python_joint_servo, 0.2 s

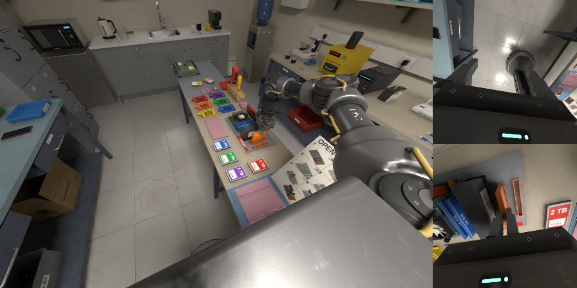R joints 84 47 -108 61 -69 7 18, 572 -503 91, 0 0 -100, -100 3 0, 8. L joints -29 140 34 102 -73 39 135, 478 416 438, 0 0 -100, 0 -100 0, 110. Torso joints 866. Base. Camera 121 -30 697, 59 -25 -77, -39 -92 0
right.servo_j([1.475, 0.813, -1.877, 1.062, -1.208, 0.120, 0.309])
right.gripper.move(0.008)
left.servo_j([-0.512, 2.438, 0.589, 1.776, -1.272, 0.684, 2.359])
left.gripper.move(0.110)
torso.move(0.866)
base.move(0.000, 0.000, 0.000)

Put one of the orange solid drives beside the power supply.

right.servo_j([1.465, 0.808, -1.877, 1.053, -1.199, 0.120, 0.306])
right.gripper.move(0.000)
